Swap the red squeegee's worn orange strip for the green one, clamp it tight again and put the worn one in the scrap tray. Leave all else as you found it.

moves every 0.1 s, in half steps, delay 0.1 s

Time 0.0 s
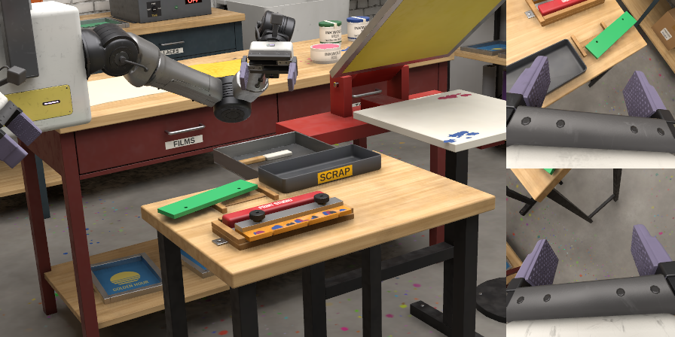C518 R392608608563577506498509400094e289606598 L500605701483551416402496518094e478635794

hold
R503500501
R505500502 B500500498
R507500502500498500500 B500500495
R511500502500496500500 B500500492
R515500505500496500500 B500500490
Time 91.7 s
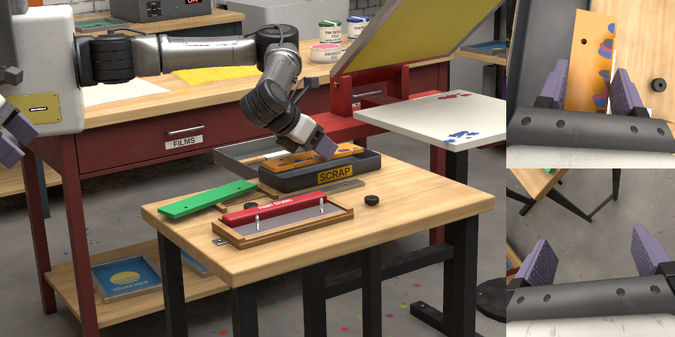C518 R391608608563577505497509400094e288607615 L530636675564567536549500413053e507593742

L519520578
L512520553
L506518530
hold
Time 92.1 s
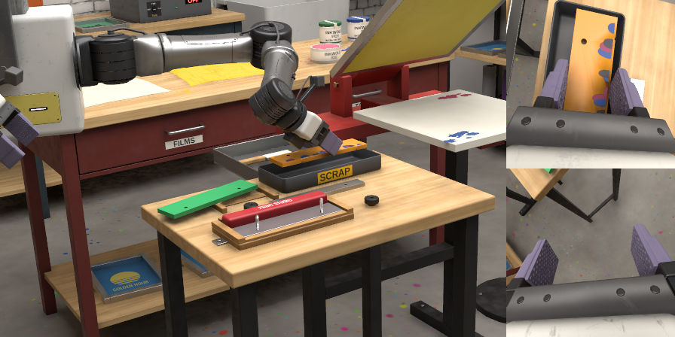C518 R391608608563577505497509400094e288607615 L533640690564567537549500413053e504593754

L501504502
hold
hold
L499508498
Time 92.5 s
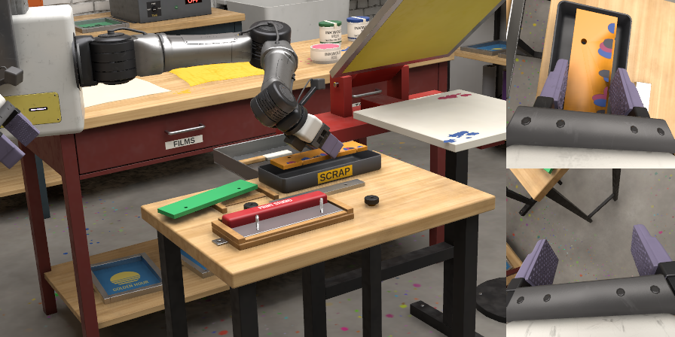C518 R391608608563577505497509400094e288607615 L533641691564567537550500413053e504593754

L499520498
L501532497499500498500
L502538499
L500532500
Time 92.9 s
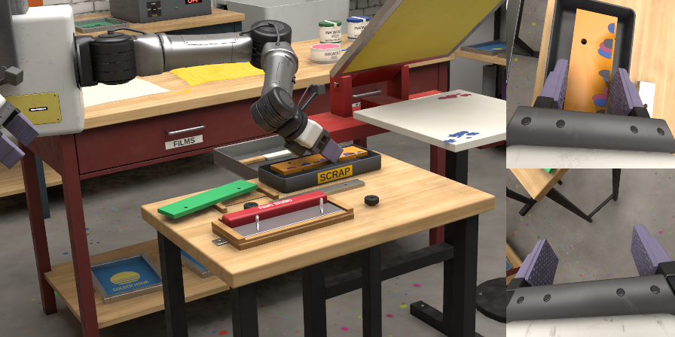C518 R391608608563577505497509400094e288607615 L533646691565567537550499413053e505593752

L498522501
L500512500
L500506500500500500510
L500502500500500500508
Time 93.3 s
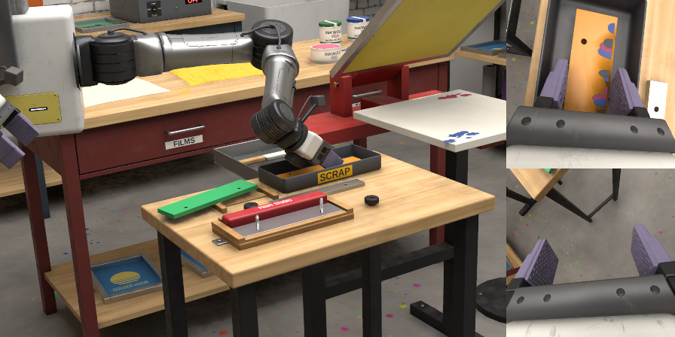C518 R391608608563577505497509400094e288607615 L533650691565567537550499413053e505593751

hold
L500500500
hold
hold
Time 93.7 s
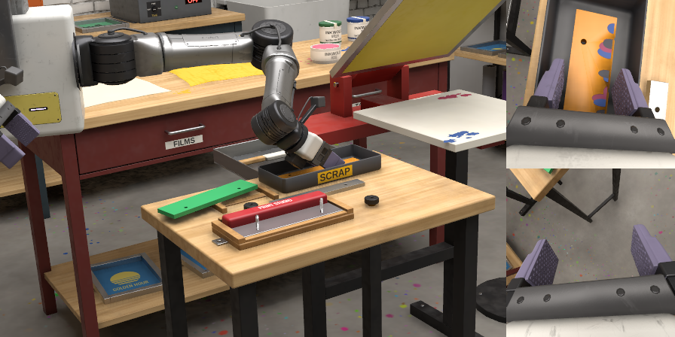C518 R391608608563577505497509400094e288607615 L533651691565567537550499413061e505593751

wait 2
L500486500
L497472497500502500500
L487464488501520502500e492506520
L472462474501542502500
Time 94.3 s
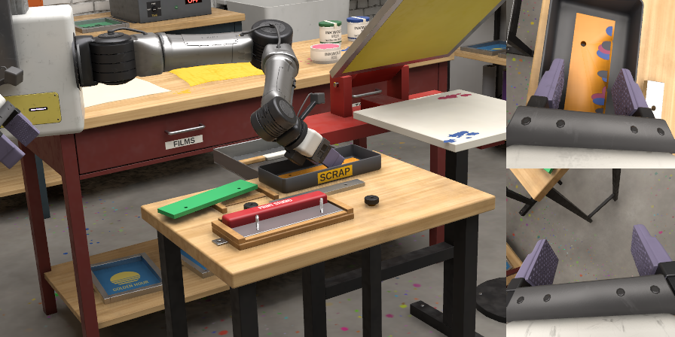C518 R391608608563577505497509400094e288606615 L533647690566567535547499412061e504593753

L449468456501570502500
L431476441501592502500
L424482435499602503500e479496550
L420486435499604503500e477498550
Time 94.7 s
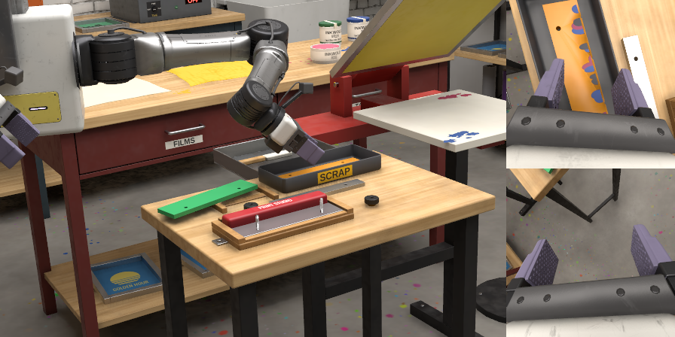C518 R391608608563577505497509400094e288606615 L521640680573568495493500400061e501593762

L416490434501604502500e480498545
L412494435501604502500e483492536
L410496436501606504500e488488525
L409498441503606503500
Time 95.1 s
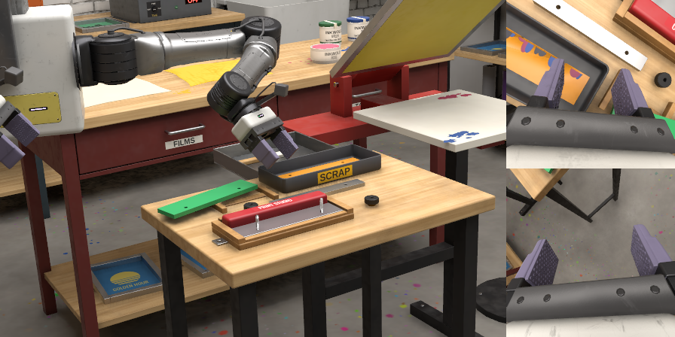C518 R391608608563577505497509400094e288606615 L502638666548569446425500433061e498591770

L416500447503598501500
L420502452501592502500
L426502458501584502500
L434502462501576502500
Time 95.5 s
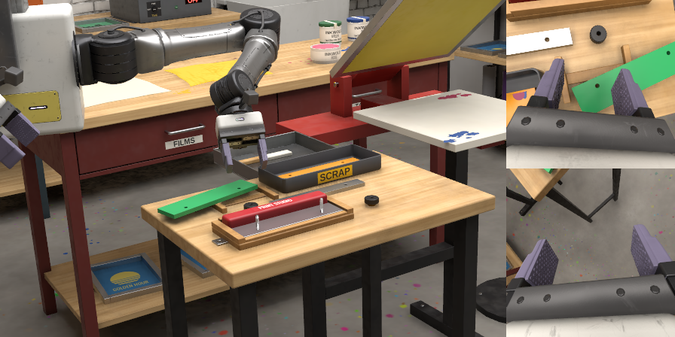C518 R391608608563577505497509400094e288606615 L484638655501571429400501499061e500585764

L438504467501572502500
L436508467502574499500
L433512466502576499500
L441514472500568500500
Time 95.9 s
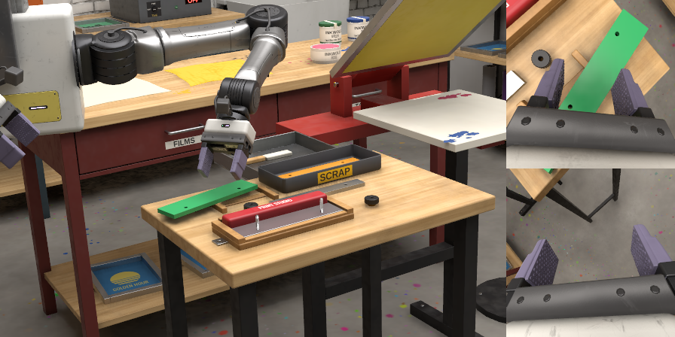C518 R391608608563577505497509400094e288606615 L470640648465572440414500551061e505587751

L462516482500546500500
L480512492500524500500
hold
hold
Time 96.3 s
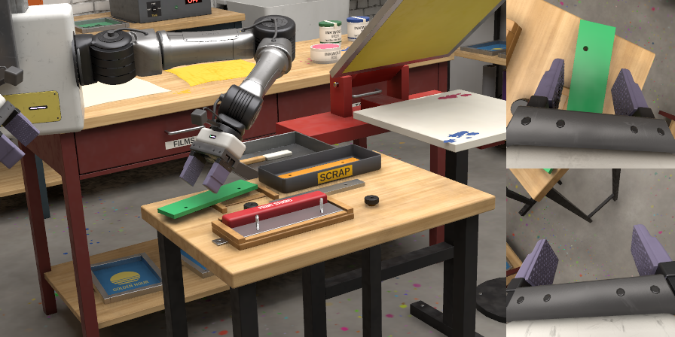C518 R391608608563577505497509400094e288606615 L463642644449572453433500574061e507589743

hold
L500500500
L501506502
L499516504502500499500
L499522504
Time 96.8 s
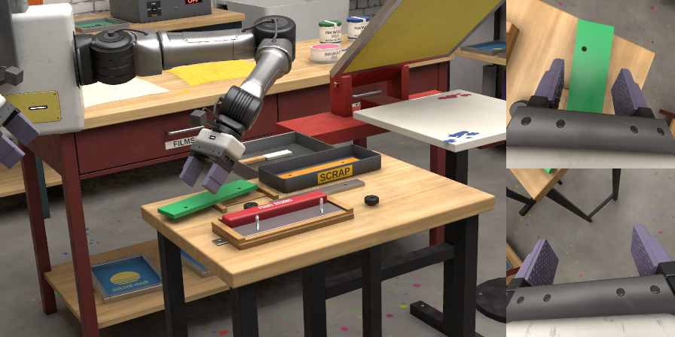C518 R391608608563577505497509400094e288606615 L463643645449572453432500574061e507589743

L501526502
L500524500
L500516500
L500508500
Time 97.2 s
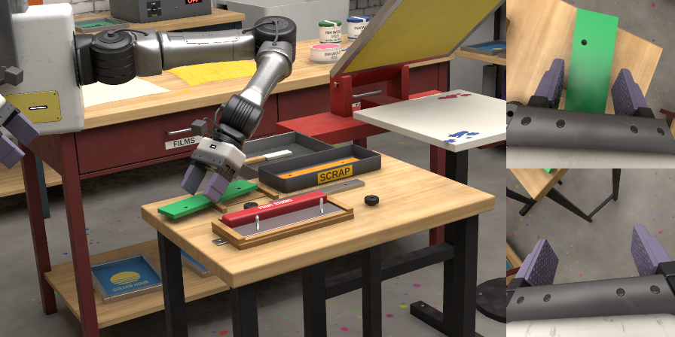C518 R391608608563577505497509400094e288606615 L463648645449572454433500574061e507590742

hold
hold
L500500500500500500480
hold
hold
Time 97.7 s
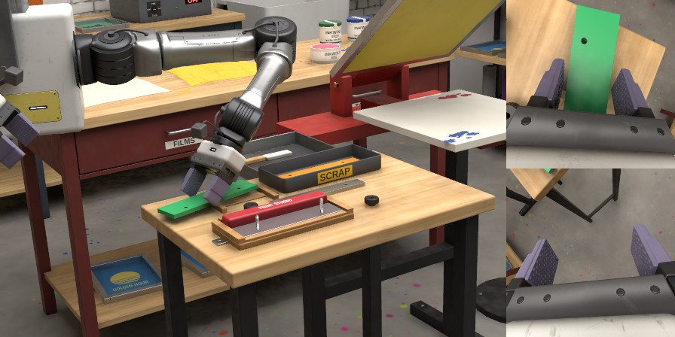C518 R391608608563577505497509400094e288606615 L463649645449572453433500574061e507590742

hold
hold
hold
L500498500
L500492500
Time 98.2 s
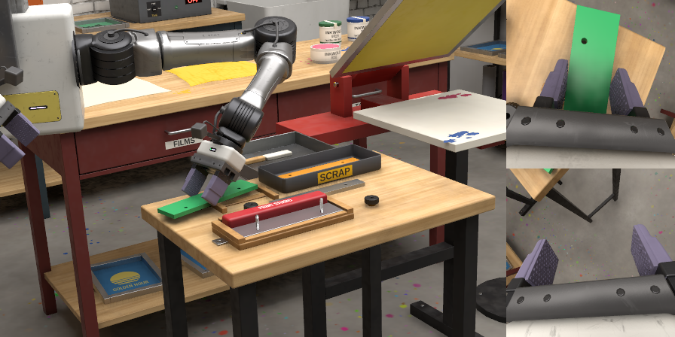C518 R391608608563577505497509400094e288606615 L463649645449572454433500574053e507590742

L500484500
L500480500
L500482500
L500488500
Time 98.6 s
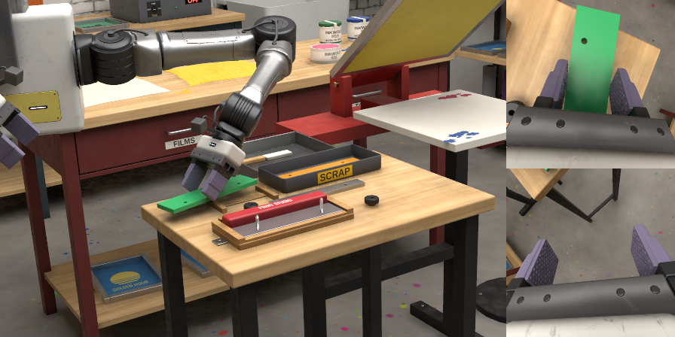C518 R391608608563577505497509400094e288606615 L463645645449572454432500574053e507589743

hold
hold
hold
L509488495500490500500
L517478488500478500500
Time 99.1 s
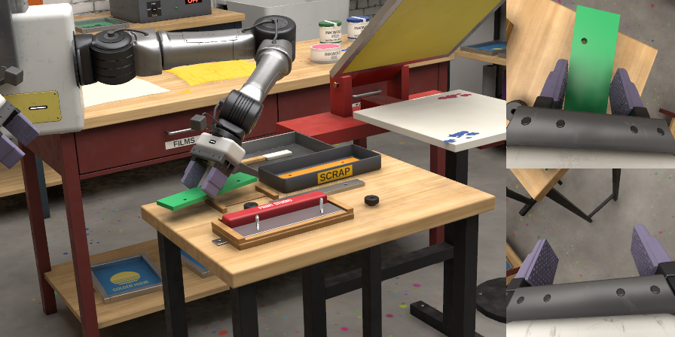C518 R391608608563577505497509400094e288606615 L463645645449572453432500573053e507589743

L528476477499458498500
L538480470499442498500
L544482468500434500500
L546486467500432500500
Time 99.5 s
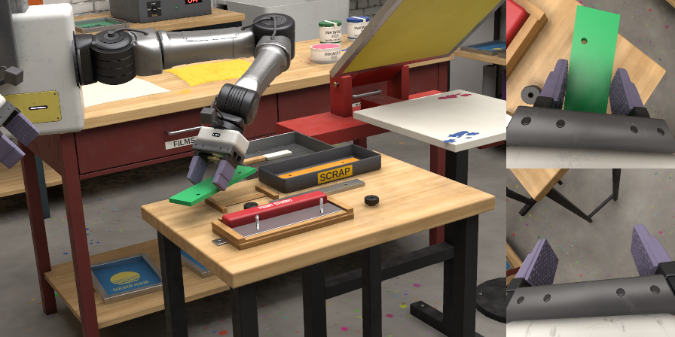C518 R391608608563577505497509400094e288606615 L469640640468572439411500546053e507588745

L546490467500432500500
L548488466498430501500
L554490466498424501500
L560492464499414498500
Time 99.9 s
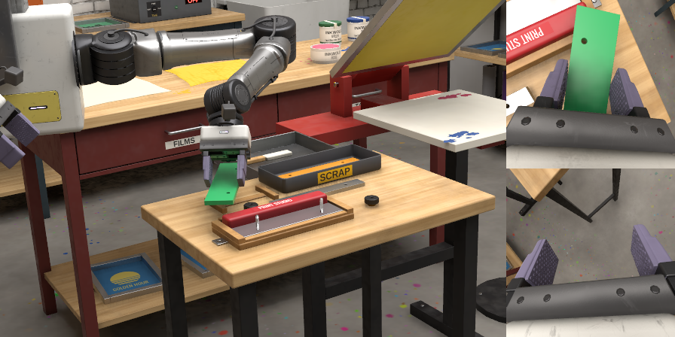C518 R391608608563577505497509400094e288606615 L479638633502572431400500497053e508590739

L563492463499406498500
L569492461498398501500
L570496463500392500500
L568496464499390498500e488524375
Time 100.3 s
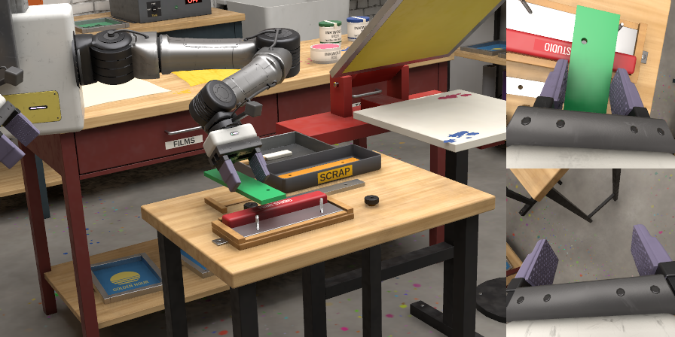C518 R391608608563577505497509400094e288606615 L494636625546572449427499432053e508597718

L565498467499390498500e477522373
L563498468502390499500e469518375
L555506470503396501500e462518384
L550506472502404499500e459498394
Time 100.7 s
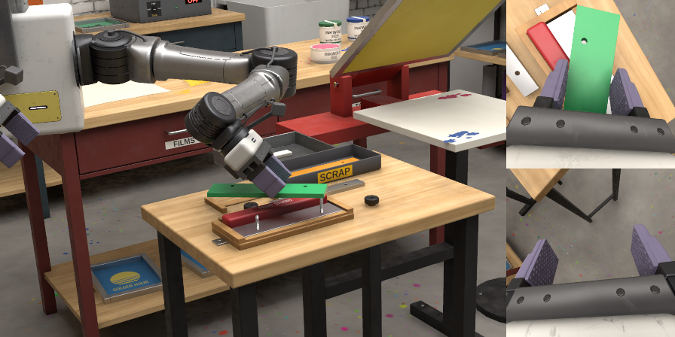C518 R391608608563577505497509400094e288607615 L507637618569572499499499400053e502601692

L539510478500422500500e462476409
L524508485500448500500e472476438
L513506494501472502500e483488464
hold
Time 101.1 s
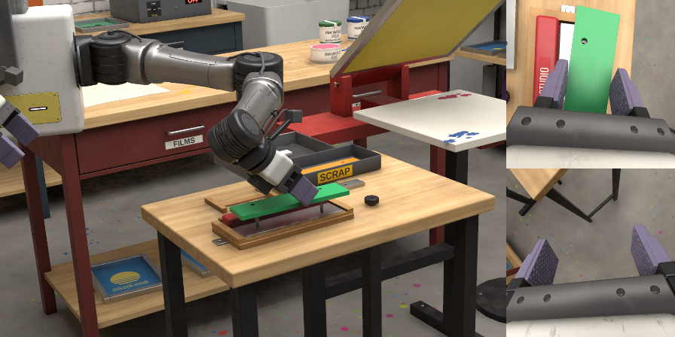C518 R391608608563577505497509400094e288607615 L515638613562572533547500412053e495597679

L500500500500498500500
L500498500
hold
L502502499
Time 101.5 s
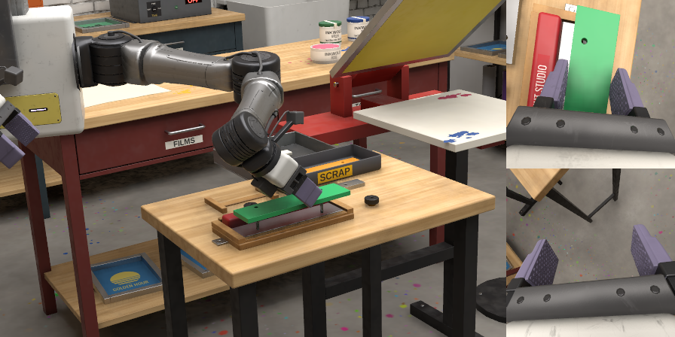C518 R391608608563577505497509400094e288607615 L515638613561572534549500413053e495597678

L503506501
L502508499
L500508500501500502500
L500508500
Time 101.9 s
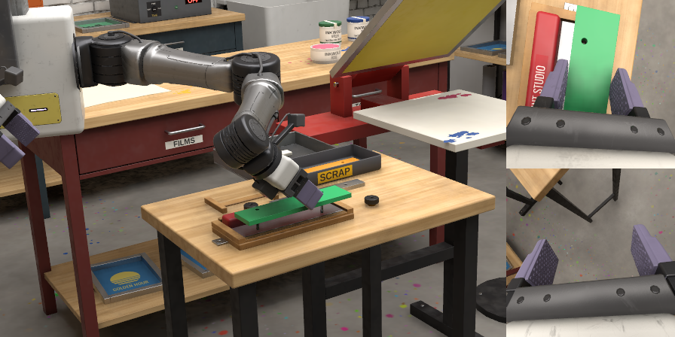C518 R391608608563577505497509400094e288607615 L515640613560572534549500413053e495598678

L500508500
L500508500
L500508500
L500508500
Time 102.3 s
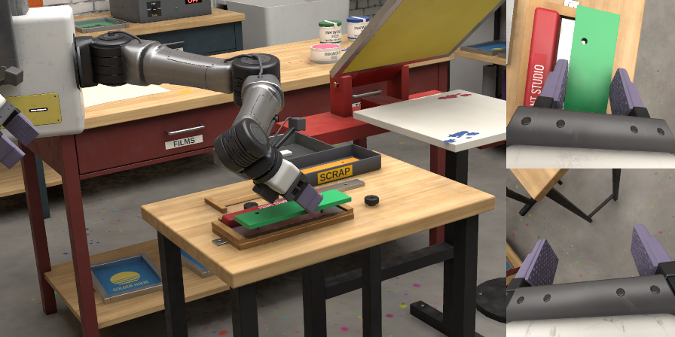C518 R391608608563577505497509400094e288607615 L515642613560572534549500413053e495598678

L500510500499500503500
L500512500498500505500
L500512500498500505500
L499510498497500503500
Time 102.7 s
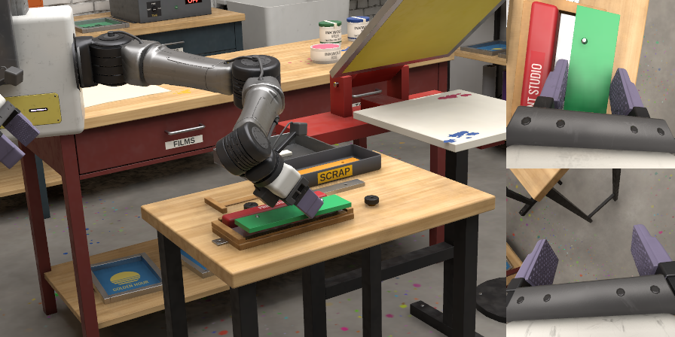C518 R391608608563577505497509400094e288607615 L515645613558574533549501413053e495599679

L499510498
L500510500
L503508501
L503506501501500497500
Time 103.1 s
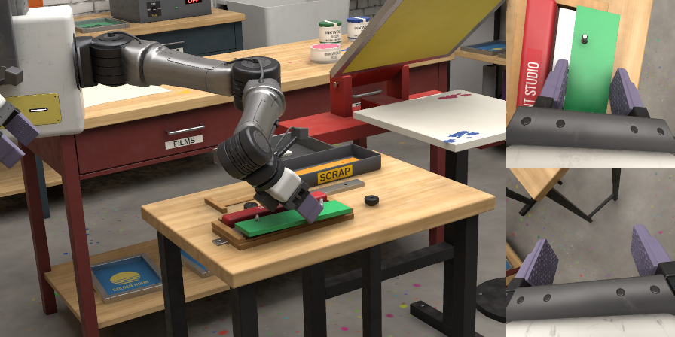C518 R391608608563577505497509400094e288607615 L515647613558575533549500413053e495600679

L503506501504500494500
L500506500504500494510
L500502500501500497508
hold
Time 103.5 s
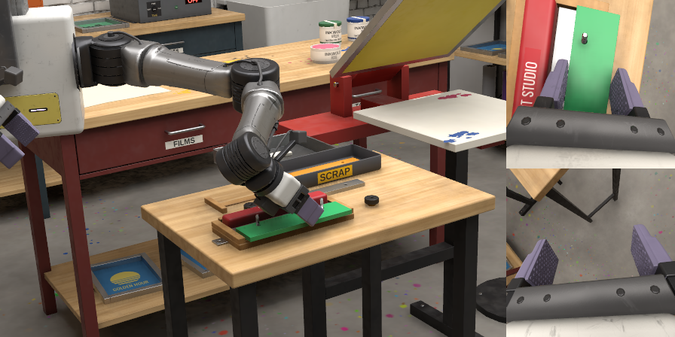C518 R391608608563577505497509400094e288607615 L515648613560572534549500413053e495601678

hold
hold
hold
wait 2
L500486500
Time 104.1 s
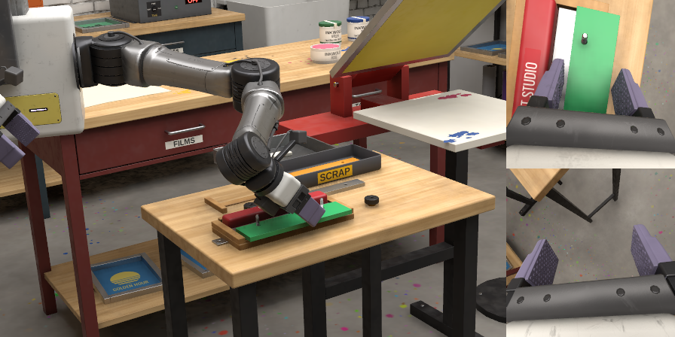C518 R391608608563577505497509400094e288607615 L515648613560572534549500413061e495601678

L501472504500500500475
L507458519
L513454542
L522462571
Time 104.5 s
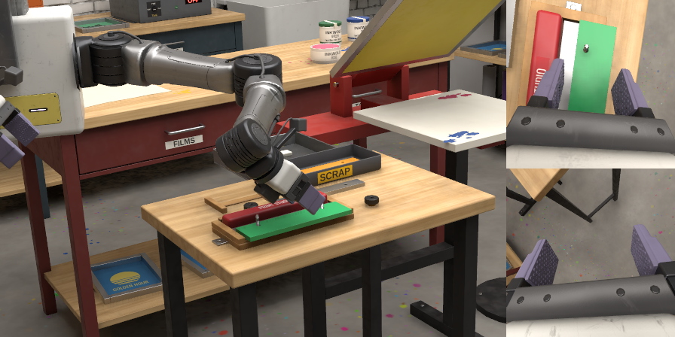C518 R391608607563577505497509400094e288607615 L517640618560572534549500413058e498598683

L528476592
L529488602
L529496602
L530506600
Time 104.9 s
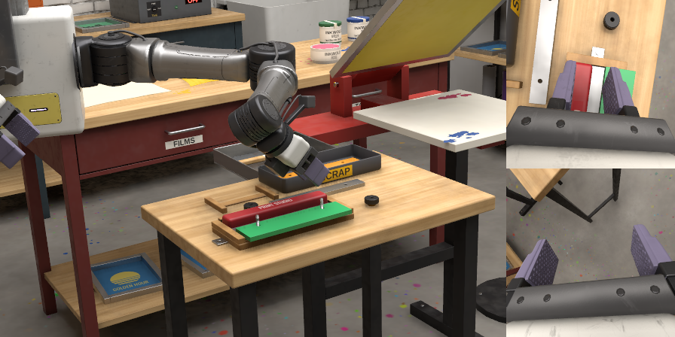C518 R391608608563577505497509400094e288607615 L523636638560572534549500413036e506595704

L530516598
L526528588
L521536573
L512536547
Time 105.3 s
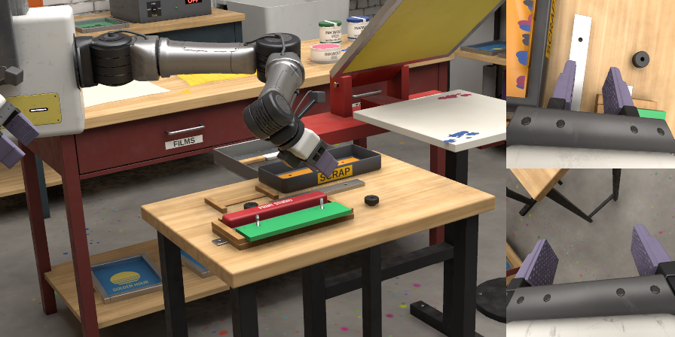C518 R391608608563577505497509400094e288607615 L529642657560572534549500413036e508595722

L505530520
L501516504
hold
hold
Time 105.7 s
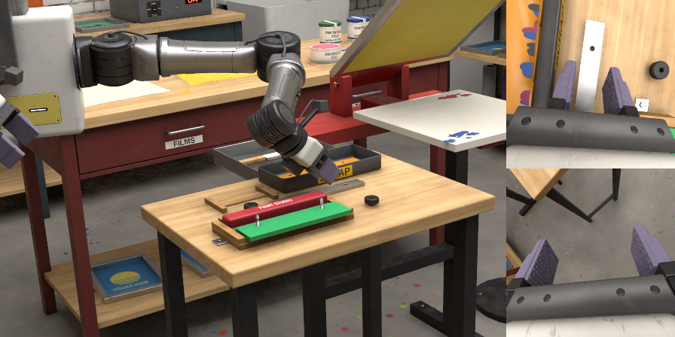C518 R391608608563577505497509400094e288607615 L529645660560572534549500413036e508595724

hold
L499510498501498497500
L499520498e500498489
L499526498
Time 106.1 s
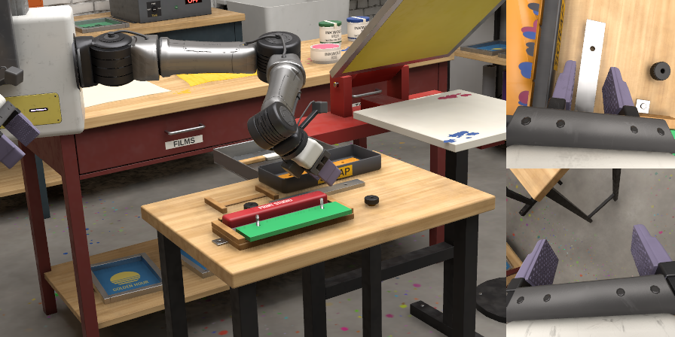C518 R391608608563577505497509400094e288607615 L529648660561571535550500413036e508595723

L502526499
L500522500
L500512500
L500504500
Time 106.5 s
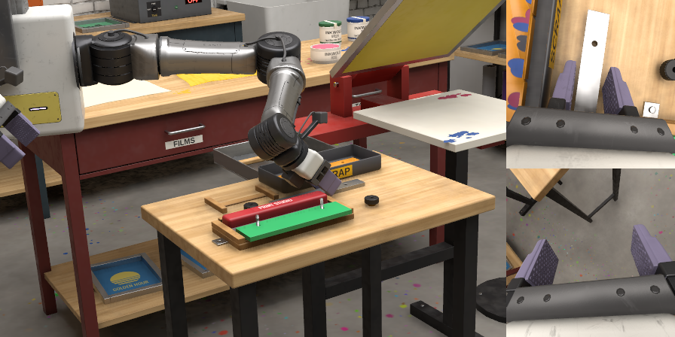C518 R391608608563577505497509400094e288606615 L529652660561571535550500413036e508596722

hold
L500500500500500500479
hold
hold
hold
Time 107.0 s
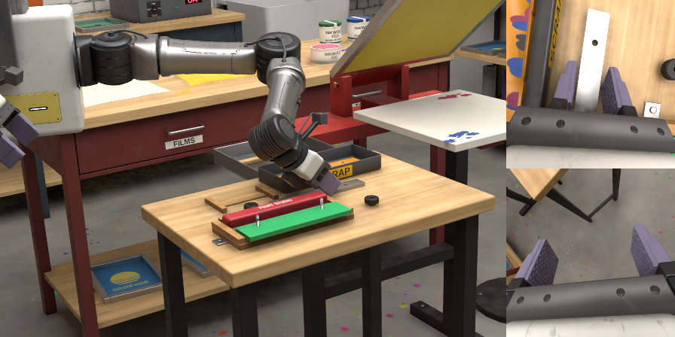C518 R391608608563577505497509400094e288606615 L529652660561571535550500413027e508596722

hold
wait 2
L500492500
L500484500
L502480499
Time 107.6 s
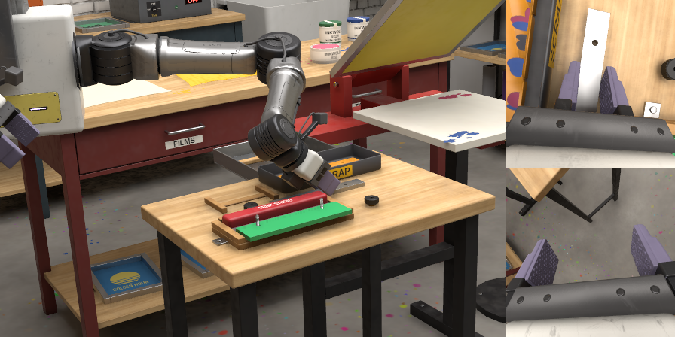C518 R391608608563577505497509400094e288606615 L529651660561571535550500413027e508596722

L502482499
L500488500
hold
hold
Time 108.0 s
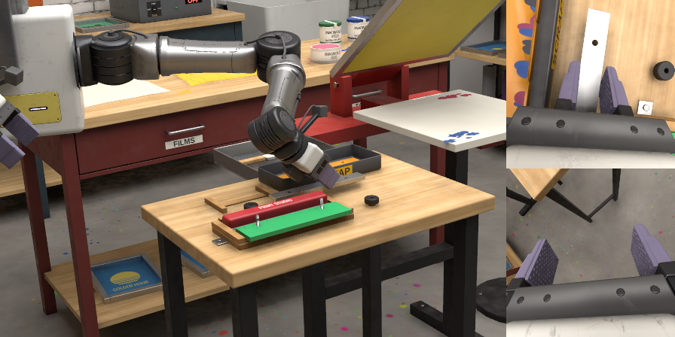C518 R391608608563577505497509400094e288606615 L530648660561571535550500413027e508595723

hold
L498486494
L494472483
L485464457
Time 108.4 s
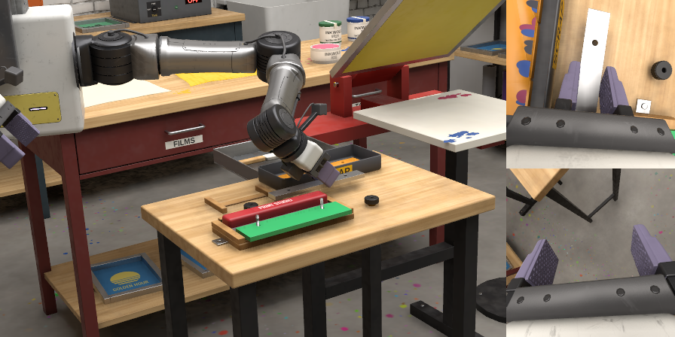C518 R391608608563577505497509400094e288606615 L529645658561571535550500413027e508595722

L476462430
L469466411
L466476402
L463486401498502501500e478500400
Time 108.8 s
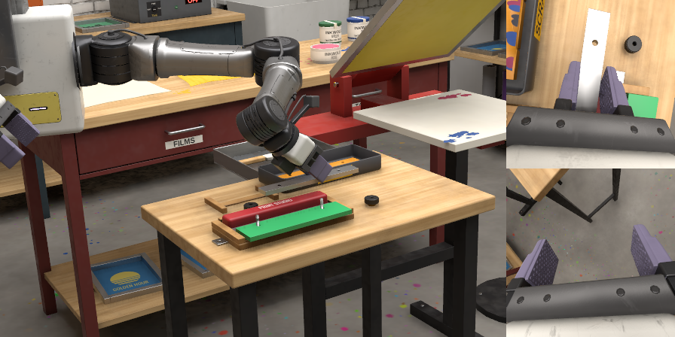C518 R391608608563577505497509400094e288606615 L523638641560571535550500413027e506596705

L463492401
L465494406e467492406
L469500418e466482414
L479504440e472480438
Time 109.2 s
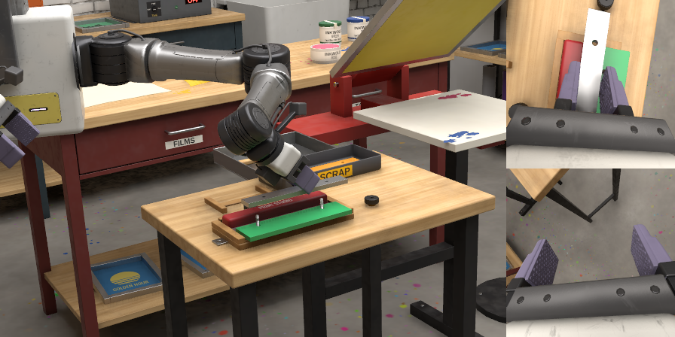C518 R391608608563577505497509400094e288606615 L515638621560572534550500413027e499594685

L488506466e482490462
L495504485
hold
hold
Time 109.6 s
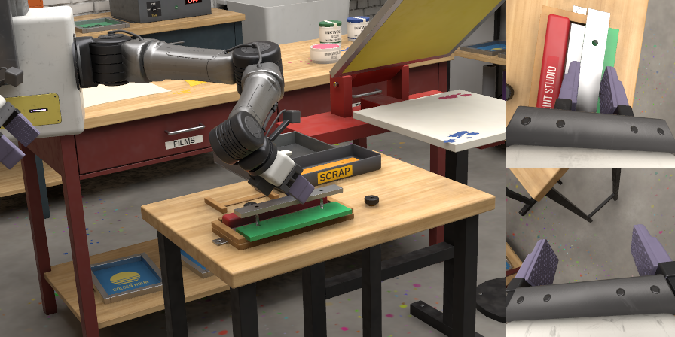C518 R391608608563577505497509400094e288607615 L513638616561572534549500413027e497592680

hold
hold
L500504500
L500508500501500502500
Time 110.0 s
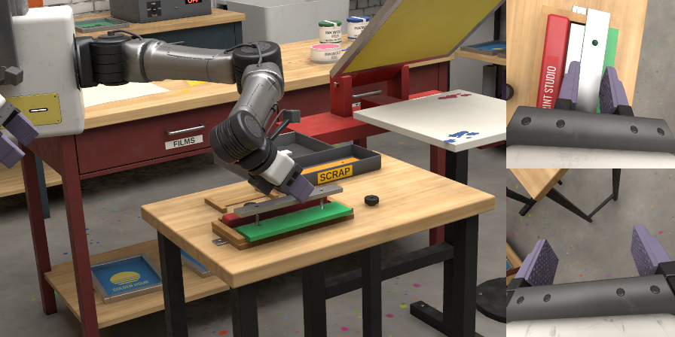C518 R391608608563577505497509400094e288607615 L513639616561572534549500413027e497593680

L500510500
L500510500
L500510500
L500510500
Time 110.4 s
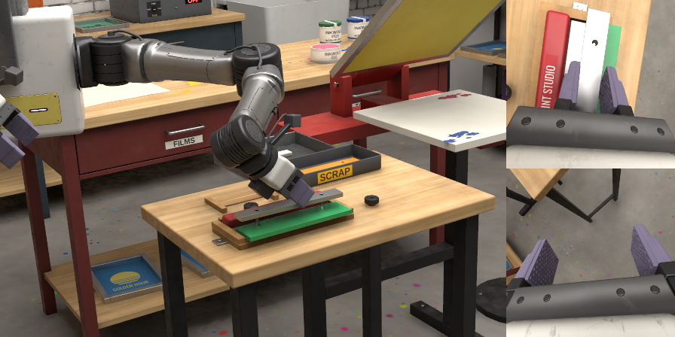C518 R391608608563577505497509400094e288607615 L513641616560572534549500413027e496594680

L500510500
L500510500
L500510500
L500510500
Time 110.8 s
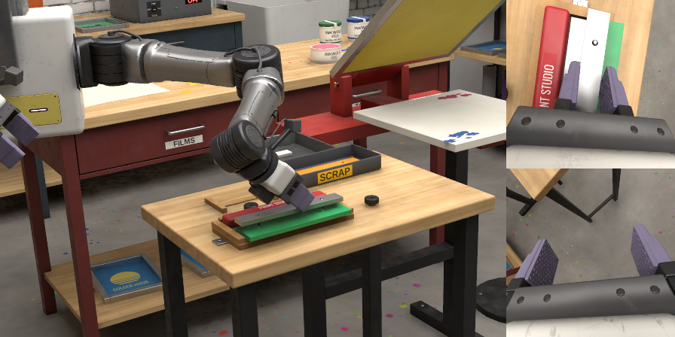C518 R391608608563577505497509400094e288607615 L513644616560572534549500413027e496595680

L500510500
L502510499500500500510
L502506499500500500508
hold
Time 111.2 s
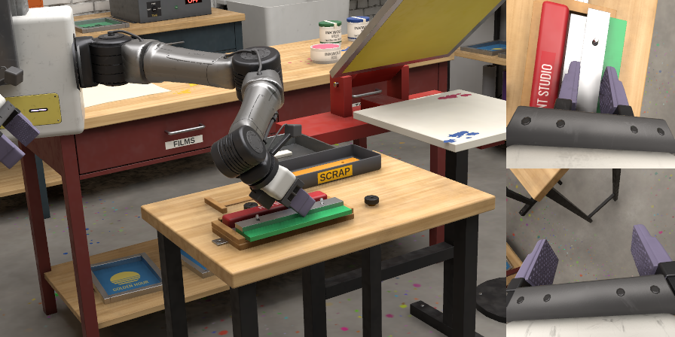C518 R391608608563577505497509400094e288607615 L514645616560572535549500413027e496595680

hold
hold
hold
hold
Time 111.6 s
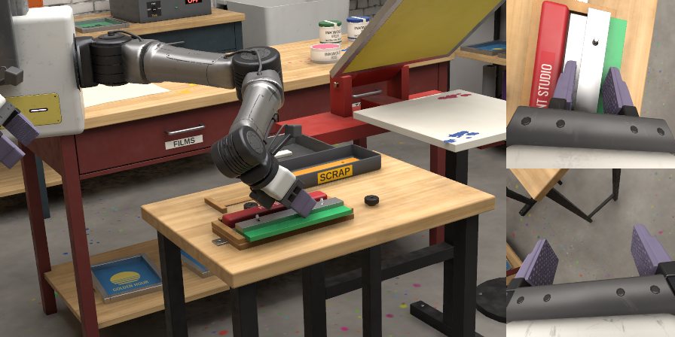C518 R391608608563577505497509400094e288607615 L514645616560572534549500413035e496595680

hold
L500488500
L503476501498498501500
L513468508491492503500
L527470518479484507503
